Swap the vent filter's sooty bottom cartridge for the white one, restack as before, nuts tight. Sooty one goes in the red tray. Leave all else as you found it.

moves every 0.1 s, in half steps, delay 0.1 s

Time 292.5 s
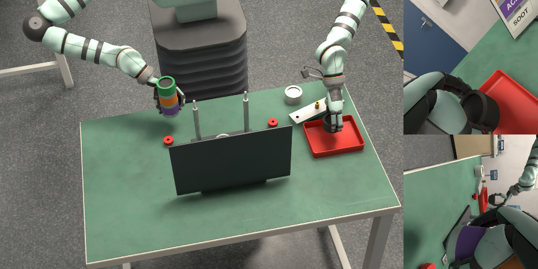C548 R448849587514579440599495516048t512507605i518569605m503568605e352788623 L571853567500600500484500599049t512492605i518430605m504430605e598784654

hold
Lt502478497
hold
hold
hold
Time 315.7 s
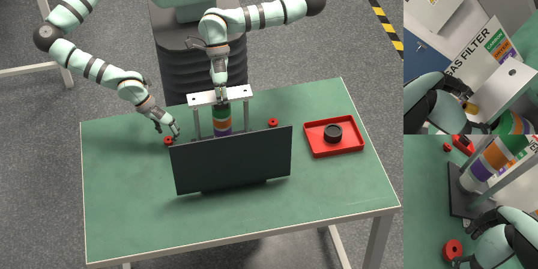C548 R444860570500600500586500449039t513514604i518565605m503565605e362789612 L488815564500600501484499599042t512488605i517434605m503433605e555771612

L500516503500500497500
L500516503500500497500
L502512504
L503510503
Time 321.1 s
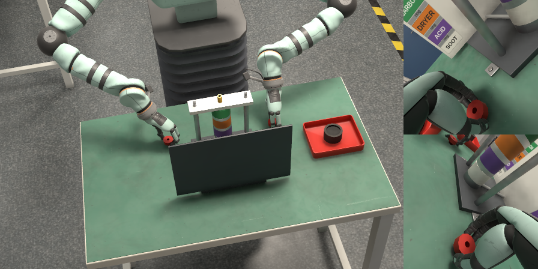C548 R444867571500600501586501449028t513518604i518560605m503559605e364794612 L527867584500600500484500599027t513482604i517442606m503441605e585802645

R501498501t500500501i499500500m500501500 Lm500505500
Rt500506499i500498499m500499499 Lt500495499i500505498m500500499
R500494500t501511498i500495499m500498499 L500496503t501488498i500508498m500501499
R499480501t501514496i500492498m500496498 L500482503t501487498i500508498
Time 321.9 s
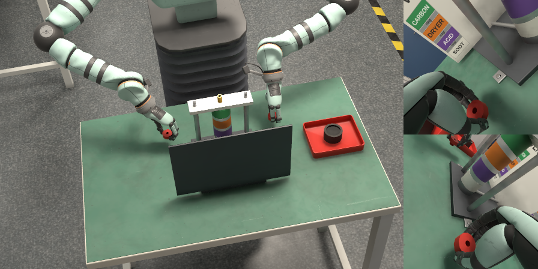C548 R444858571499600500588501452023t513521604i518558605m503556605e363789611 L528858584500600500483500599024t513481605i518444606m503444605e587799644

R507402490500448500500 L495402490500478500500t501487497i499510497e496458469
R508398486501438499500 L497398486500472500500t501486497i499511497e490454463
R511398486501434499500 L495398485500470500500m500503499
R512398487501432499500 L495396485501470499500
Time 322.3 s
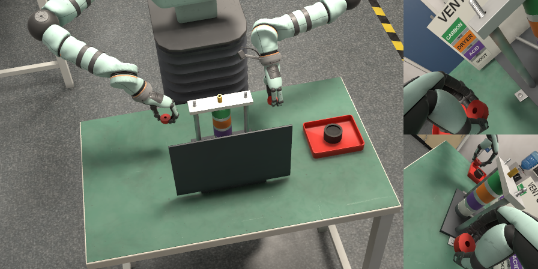C548 R446837568499600500599501488023t513520604i517557605m503556605e363775607 L527837581499600499466501594024t512481605i518444606m504444605e587789638

R511398488501432499500 L492396485501468499500
R517402488501434499500 L487398482500468500500
R526410487500434500500 L477406478501468501500
R553432487500436500500 L451430470501470501500
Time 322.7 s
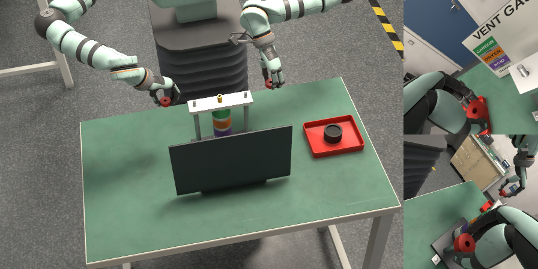C548 R449816565500600500593500538023t513520604i517557605m503556605e371769601 L525816577499600499445500584024t512481605i518444606m503444605e582775628

R576456489500440500500 L428458465500474500500
R582478492500452500500 L427480467500480500500
R575494494500468500500 L436496475500486500500t503486497
R550506500499482501500 L457506487
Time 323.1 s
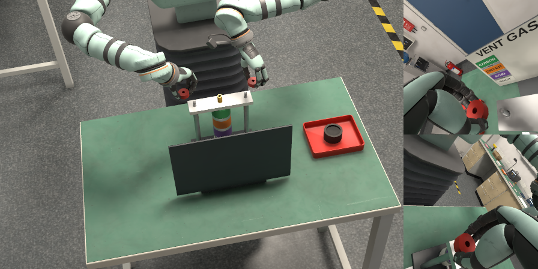C548 R464809562500600501570499571023t513520604i517557605m503556605e393766590 L511808569499600500431499572024t512481605i518444606m503444605e565762616

R524512504497492500500 L482512496
R507508504 L494508503
hold
R500498503500500500500
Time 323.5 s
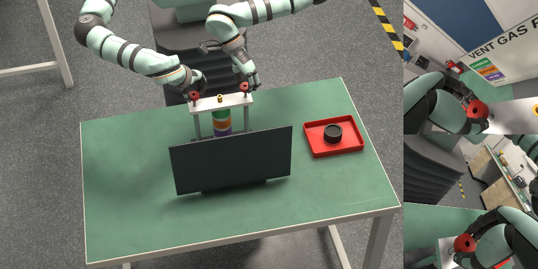C548 R469811562500600500566500576023t513520604i517557605m503556605e401768589 L506811567499600500430500571024t513481605i518444606m503445605e559762613

Rt500513497m501496499 L500496500500498500500
hold
L500498503
hold
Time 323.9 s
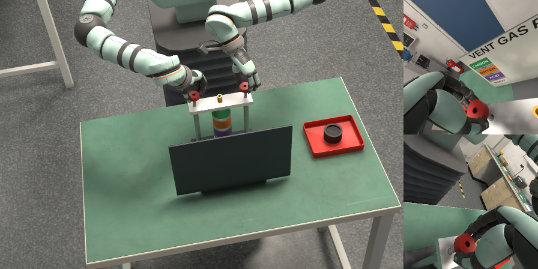C548 R469811562500600501565500576023t512520604i517557605m504556606e401768589 L506810567499600500429500570024t513481605i518444606m503445605e559762613

R497500503 L502500504
R499502501 L502502504e504516501
R499502501 L502504504
R500504503 L501504501
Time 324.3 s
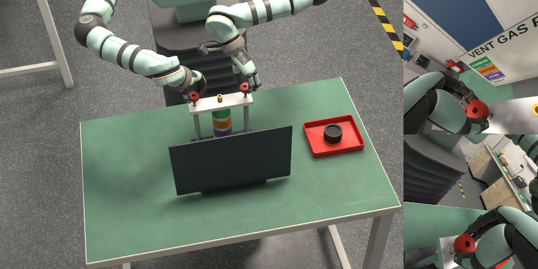C548 R469812562500600501565500576023t512520604i517557605m504556606e401768589 L506811567499600500429499570024t513481605i518444606m503445605e559763613

R500504503 L500504503
R500504503 L500504503
R500506503 L500506503
R500506503 L500506503
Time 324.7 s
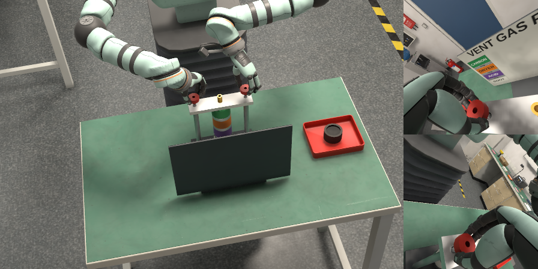C548 R469813561500600500565500576023t512520604i517557605m504556606e401769589 L507813567499600500429500570024t513481605i518444606m503445605e559764613

R500506503 L500506503
R500506503 L500506503
hold
hold
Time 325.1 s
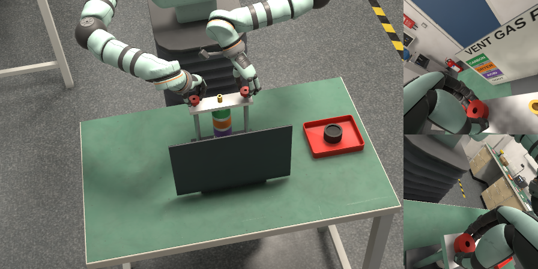C548 R469815561500600501565500576023t512520604i517557605m504556606e401770589 L507815567499600500429500571024t513481605i518444606m503445605e559766613

R500498503
hold
R500496503500506500500t501510498i500494498m500496498 L500498503500506500500t501489498i499508498m500502500
R500498503499536501500t500503499i500498499m500499499 L499498504500538500500t500496499i500503499m500501500
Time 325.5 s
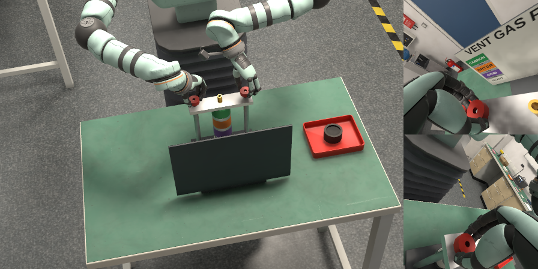C548 R469815561500600501566499575024t512520604i517557605m504556606e401771589 L507815567500600500430500571024t513481605i518444606m503445605e559766613

R502500504499572501500t500501500i499500500m500499500 L497498506500572500500t500501500i500499500m500499500
R502500504499598501500t500501500i499500500m500500501 L497498506500596500500
R500500503497612500500t502503500i500499500m500499500 L500500506500612500500i500501500
R499498504499614499500t503512498i500494499m500497499 L502498504497616500500i500502500m500501500
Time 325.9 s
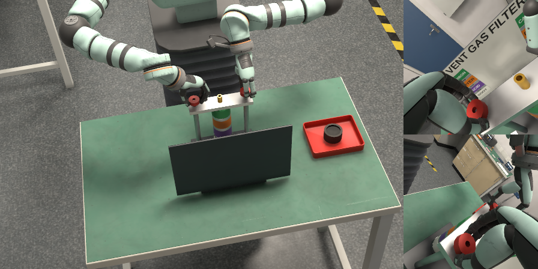C548 R469816561498600500596502527026t511518604i517558605m504557606e390770592 L506815568500600501479499598027t514482605i518441606m503443605e568777618

R499496504499614499500t504519495i500489497m500494497 L500498503497614500500t500499500i500503500
R499496504499608499500t504519495i500489497 L499498504499610501500t500498500i500504499m500502499
R500496506500604497500t503515496i500491497m500495498 L500498503500606503500e512524517
R500496506499608499500t503512497i500493498m500496498 L500498503500608503500i500505499
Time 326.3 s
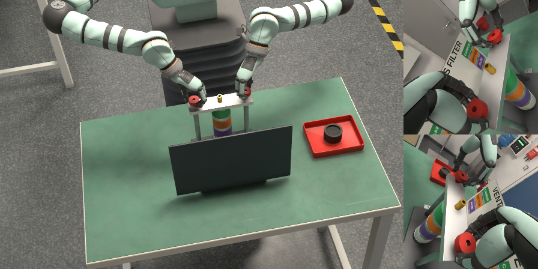C548 R469816561499600500585501447023t511521604i518558605m503556605e380760595 L506815568501600500559499580026t514481605i518441606m503443605e579785628

R500496506497614500500t503510498m500497499 L500496503500614500500i500505499m501502500
R502496504497618500500t504511498i500491498m500496499 L502496504500616500500i500505499m501502500
R502496504497618500500t504514496i499489497m500494498 L502496504499618501500t500499500m501501500
R503494503497610503500t502507499i499495499m500497499 L502498504499610501500t500505500i500497499m500495500
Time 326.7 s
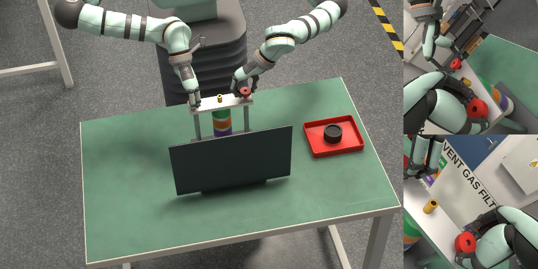C548 R469816562501600501515501401024t511521604i518559605m503556605e390753592 L506816567501600500600499508026t514481605i518442606m504443605e574787625

R503494503497598503500t499500500i500501500m500501500 L502498504500596500500t499506500i500495499m500493500
R503492503497546503500t499499500m500502500 L502498504500544500500i499495499m500492500
R500494503499472501500t500499500i500502500m500502500 L500496503500470500500t499502500m500496500
R500496503500418500500t501498500i500502500m500502500 L499496504499418499500e553524537
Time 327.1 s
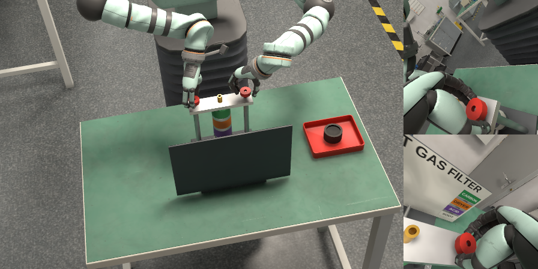C548 R469816562500600500468500405027t510519604i518560605m503558605e408746590 L506816567499600500592500461037t513486605i518437605m504436605e562783617

R499496504500394500500t501497500i500504500m500503500 L499496504499394499500t500499500
R497498503500384500500t501496500m501506500 L497496503500384500500
R497498503500382500500 L497498503499382501500i500500501e548502537
R499498501500384500500t501498500m501502500 L500498503499386501500
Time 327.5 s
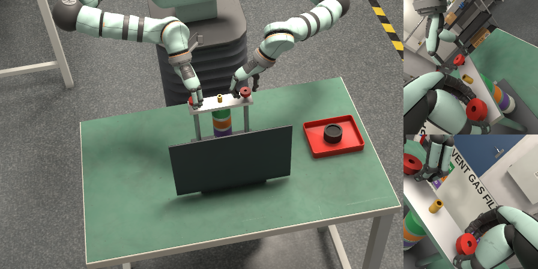C548 R469816562499600501545501411034t511516604i518564605m503563605e389756592 L506816568502600500592499539037t513486605i517436605m504435605e575786626

R499498499501388499500t501499500 L500496503500390503500
R499498499501390499500t501499500 L499496501500392503500
R500496500501390499500 L500498500499390501500e469482471
R500496500501388499500t501505500i500496500m500495500 L499498499499386501500t500495500i500506500m500504500
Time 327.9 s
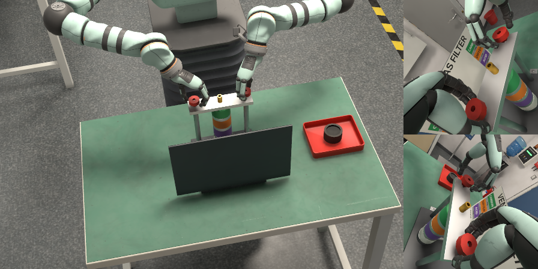C548 R469816562498600500597502475036t512515604i518564605m504564605e380761595 L506816568500600501533499595037t513486605i517436606m504435605e579783627

R500498503501384499500i500495500 L497496500500384500500t500494500m500505500
R502498504503386497500m500495500 L499496501500386500500t500494500i500506500m500505500
R501496501501398499500t500501500i500499500m500499500 L501496501499398499500t500499500i500502500m499500500
R503496503499436499500t500506499i500497499m500498499 L503494503500436497500t500493498i500506498m500501499
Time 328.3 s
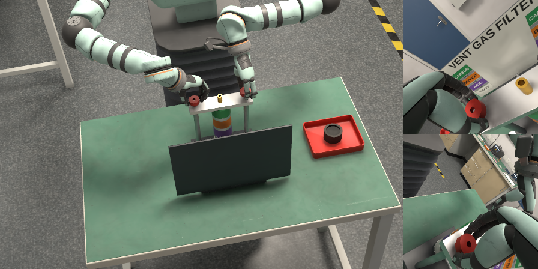C548 R469816562500600501583500556028t513519604i518559605m504559606e392771591 L506816567499600500450500587027t513481605i518441606m504440605e567775617

R503496506499508501500t501513497i499492498m500496498 L502494504501508499500t501486496i500511497m500503499
R502496507499568504500t501517495i499490497m500495498 L500496506500568500500t502481494i500512496m500505498
R500496506499602501500t501515496i499491498e424478522 L500496506500600500500t502486496i500509497m500503499
R500496506497614500500t503517495i500491498m500496499 L502496504500612500500t502485496i499511497m500503499
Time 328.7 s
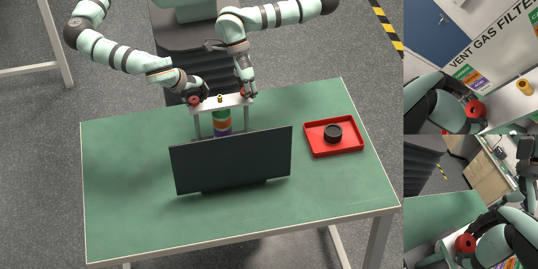C548 R469816561499600500591501541024t511521604i517558604m504557604e392771591 L506816568500600501465499594024t513479604i518442605m503441604e566774617

R502496504499616499500i500490498 L502496504499616501500t502483495i499513496m500504499
R502496504499612499500t504519495i500488497m500494499 L502496504499612501500t502482495i499514496
R502496504499608499500t505519495 L503496503499608501500t501483495
R502496504499606499500 L501496501499606501500
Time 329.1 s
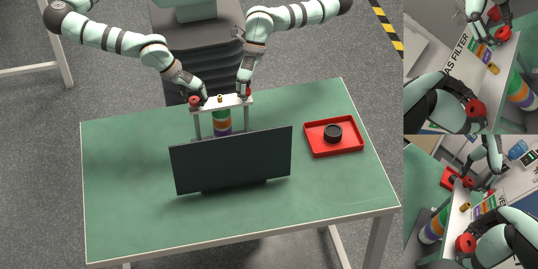C548 R469816562498600500591502459023t511522604i518558605m504558605e381760595 L506816568501600500548499588024t513478604i517442605m503441604e578785627

R502496504499610499500 L501496501500608500500e486518495
R503498503499616499500t505515496i499489498 L501496501501614501500
R503496503497618500500t504512497i499491498m500495498 L501496501501618501500
R503496503497618500500t503509498i499493499m500496499 L501496501501618501500t500486496i500511497m501503499
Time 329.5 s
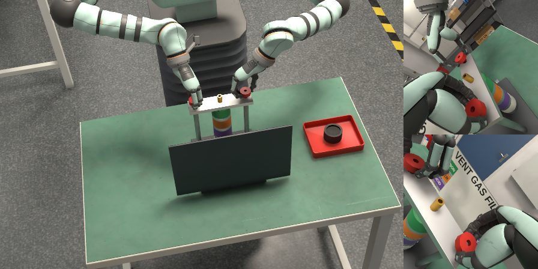C548 R469816562500600501530501405023t512522604i518559605m503557605e388753593 L506816568501600500597499523024t514478604i517442605m503442604e576788627

R503496500497608503500t501504499i500497499m500499499 L500496503501606501500t500495499i500504499m500501500
R501496501497588503500t499500500i501500500m500501500 L499494501501586501500t500501500i500499500m500499500
R501496501499522501500t499500500i500502500m500502500 L499494501500524500500t500501500i500499500m500499500
R500496503499452501500t501499500i500502500m500502500 L497496503499452499500t500502500i500499500m500498500
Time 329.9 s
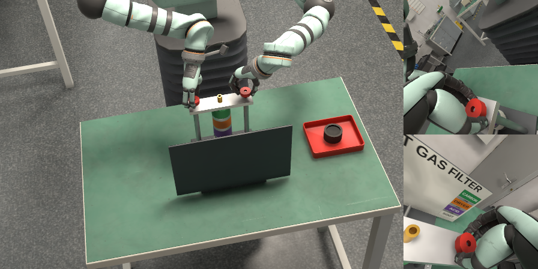C548 R469816562500600501463501407026t511520604i519559605m503559605e408745590 L506816568499600500590501456026t514480604i517440605m503441605e563784617

R499496504500410500500t501499500i500503500m500502500 L497496506501408499500t500502500i500498500m500497500
R499496504501390499500t501495500i500505500m500505500 L499496504500390500500t500504500i500496500m500496500e564520546
R497498503500384497500 L499498501500382500500i500497500m500498500
R497498503499382499500t501496500i499501500 L497496503500382503500t500503500
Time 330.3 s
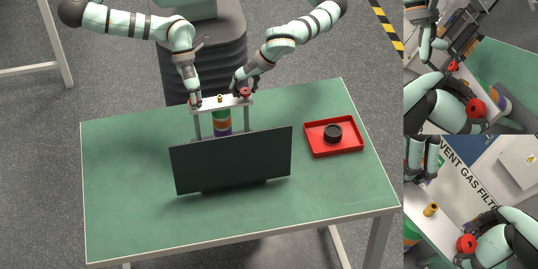C548 R470816562499600501531502405033t512517604i519564605m503563605e393752592 L507816568501600500597499525033t514483604i517437605m503437605e573787624

R497496500500386500500m500501500 L499496501499390501500t499502500e525488518
R499496499501394499500 L499498501499396501500m500499500
R500496500500394497500e492548500 L500498500499392501500m500499501
R500498500501388499500 L500498500500386503500
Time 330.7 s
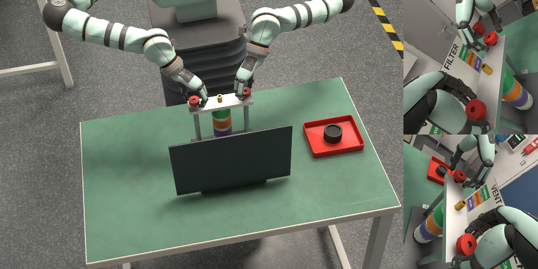C548 R469816562498600500591502459036t512515604i518564605m503565605e381758595 L506816568501600500547499588035t513485604i517436605m503437605e579784628

R500498500503382497500 L500496500501382501500
R501496501503380497500t500501500i500499500m500499500 L499496499500382500500t500499500i500501500m501501500
R500496503501388499500t500505500i500495500m500495500 L500496500499390499500t500495500i500505500m501506500
R502496504500402500500 L501494501500402497500
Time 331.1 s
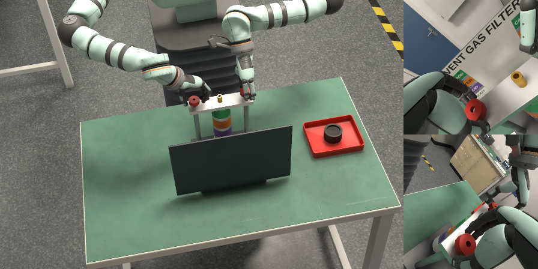C548 R469816562499600500590500544035t512515604i518563605m503564605e389770592 L506816567499600500463499593035t513485604i517437605m503436605e569777619

R502496504499432499500t500505500i500495500m500495500 L503494503500432497500t500496500i500505500m500505500
R502496504499470501500t500502500i500498500m501500500 L502494504499470499500t500499500i500501500m500500499
Rt501508498i500495498m500499499 L500494503t501492499i500504499m500501499
Rt501510497i500494498m500498499 Lt501486497i500508498m500503499
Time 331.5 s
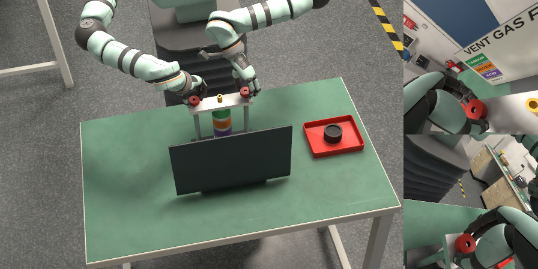C548 R469816562500600500565500576028t513519605i518559606m503560605e401771589 L506816567500600499429501571028t513482605i517441605m504441605e559766613

Rt500508498i500496499m500499499 Lt500492499i500505499m500502500
R502496504500524500500t500510498i500494499m500497500 L500498503501524499500t500492498
R503496506500560500500t500512498i499492499 L500498503501558499500t501490497i500506498m500502499
R503496506499590501500t501514497i499491498m500496499 L502498504501588501500t501488497i500507498m500503499
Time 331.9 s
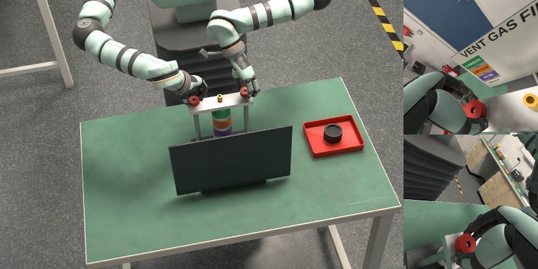C548 R469816562499600500575500566025t512520604i518558605m503558605e399771589 L506816567500600500439500580025t513480604i518442605m504442605e560767613

R502496504499606501500e421478525 L503498506501608501500t501487497i500508498m500504499
R503498503499614499500t503516496i499491498 L503498506499614501500t501485496i499509497m500505498
R501496501499614499500t503518495i499490497m500496499 L503498503497614500500t501484495i499511497
R501496501499610499500t503520494i499489497m500495499 L503498503499612501500t500484495m500506498
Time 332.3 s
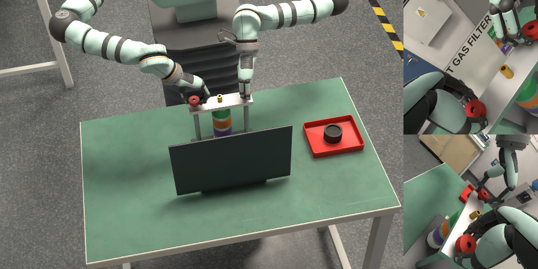C548 R469816562498600500600502492024t512521604i518557605m503558604e383767594 L506816568500600501514499599023t514479604i518442605m503442605e574781623

R501498501499606499500t503519494 L503498503499606501500e519524524
R501498501499606499500t503517495 L503498500500606500500
R501496501500610500500 L503498500501610501500
R500496500499616501500t504514496i500489497 L503496500501614501500
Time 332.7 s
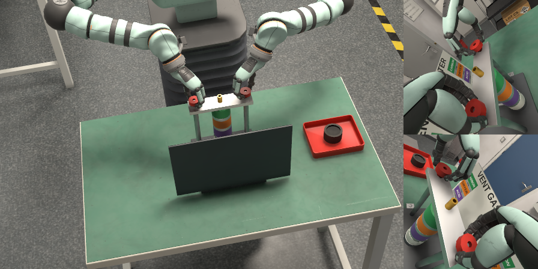C548 R469816562500600501563501422023t512522604i518558605m503559605e382757595 L506816568501600500582499557023t515478604i518442605m503442604e579786629

R500498500499620501500t503513497i500490498 L501496501501618501500
R500496500497614503500t502508498i500493499m501496499 L500498500500616500500t498490497i500507498m501503499
R500496500497602503500t500502500i499498500m500499500 L499496501500604500500t499498500i500502500m500501500
R499496501497572503500t499500500i499501500m500501500 L499496501500570500500t500501500i500499500m500499500
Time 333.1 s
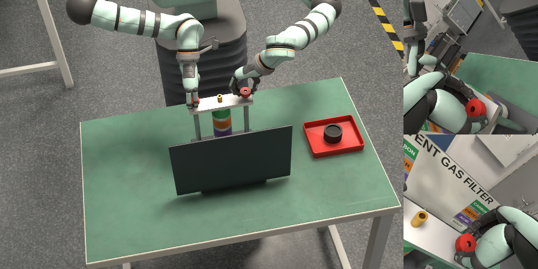C548 R470816562501600500482501402024t513522604i518558606m503559605e400749590 L507816568500600499597500475023t515479604i518442605m503442605e569785621

R500496503500502503500t499499500i499502500m500502500 L499496501500500500500t500501500i500499500m500499500
R499496504501436501500t500499500i500502500m500502500 L497496503501436499500t499502500i500498500m500498500
R496498504501402501500t500498500i500503500m500503500 L496498504501402499500t499502500i500498500m500498500e559526542
R496498504500386500500t500495500i500504500m500505500e397548518 L497498503500386500500t500503500i499498500m500497500
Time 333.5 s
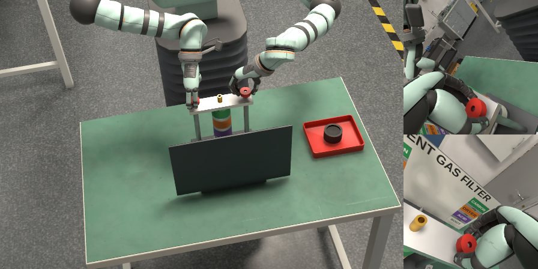C548 R470816562500600501494501400028t512520604i518561606m503561605e402749590 L507816568501600499599499487028t515481604i518439605m503440605e567785620

R497498503500382500500t500495500 L497496503501380501500i499498500
R499496501500382500500t501496500m500502500 L497494503500382503500t499503500m500498500e538490527
R499498499500388500500m500499500 L500498503500390503500i500499500
R499496499500394497500 L500498500499396501500t498502500m500499500
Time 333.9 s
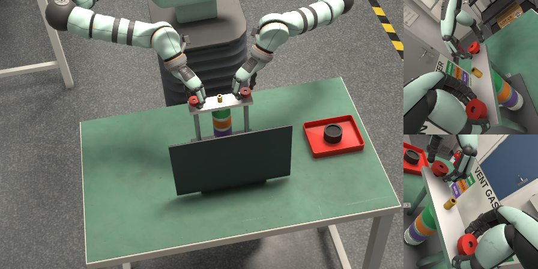C548 R469816563498600501573502431037t512515604i518564606m503565605e383757594 L506816568501600500573499568033t514483604i517437605m503437605e579785628

R499496499501390499500e496560499 L499496501499392501500
R499496499501386499500 L497496500499386501500i500499500
R500498500503382497500 L499496499500382500500
R500498500500382497500 L499496501500382500500
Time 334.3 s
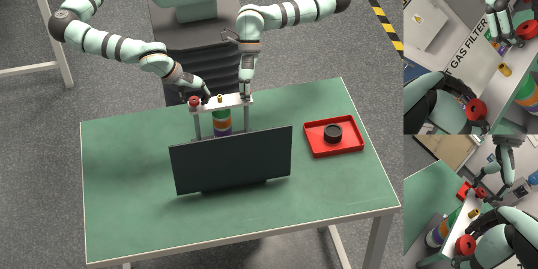C548 R469816562498600500600502508037t513515604i518564606m503564605e382767594 L506816568499600500499500600035t513485604i517436605m503436605e576780624

R500496503500392497500 L501496501499392499500
R502496504500408500500t500502500i500496500m500497500 L501494501500410497500t500498500i500502500m500502500
R502496504499444501500t500505500i500493500m500495500 L500494503501446499500t500496500i500505500m500505500
R502496504499482501500t500505500m500495500 Lt500496500
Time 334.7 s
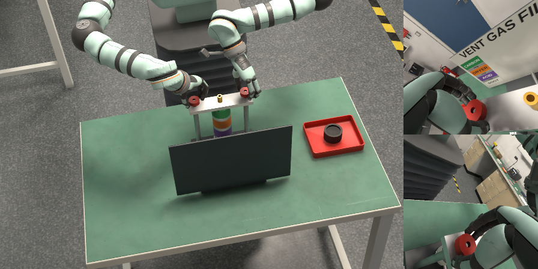C548 R469816562501600500568499573034t513515604i518562606m503562605e398772589 L506816567500600499433500574034t513484604i517437605m503437605e561768614

R502496504500502503500t500505500m500496500 L500496506500502500500t500496500i500505500m500505500
R500496503500510503500i500496499m500499499 L502496504500510500500
R500498503499534501500t501510498i500492498m501498499 L500498503500534500500t500496499i500504499m500501499
R500498503499564501500t502516495i500488496m501496498 L500498503500562500500t501488498i500508498m500503499
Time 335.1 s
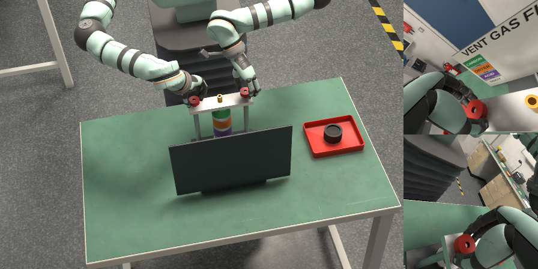C548 R469816562500600500571500570027t512518605i518557606m503558605e400772589 L506816567500600500435500576027t513481604i517441605m503442605e560766613

R500496503499590501500t502517495e428490520 L500498506500588500500t501481495i500512497m501505498
R502498504499608499500t503518495i499487496m500496499 L502498504500608500500
R502496504499614499500 L504498504499614499500t499482495i499513497m501508498
R502496504499614499500t504518495m500496499 L503498503497614500500m500508498
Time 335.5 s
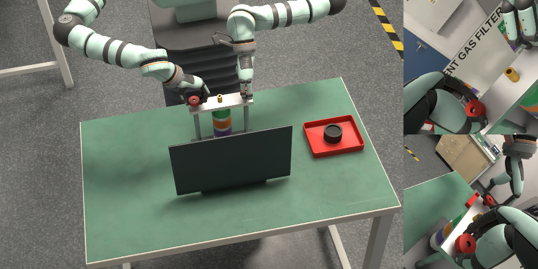C548 R469816562499600500600501507023t511520604i518557605m504557604e385770593 L506816568500600501499499600022t515478604i518443605m504442605e572779621

R500498503499610499500t505518495 L503498503499612501500i499513496e534530534
R502498504499608499500 L504498501499610501500t499485495i500511497m500507498
R502498504500610500500 L504498501500610500500t499488497i500509498m500505499
R501496501500616500500t505516496 L503498500500614500500t498491497i500507498m501504499
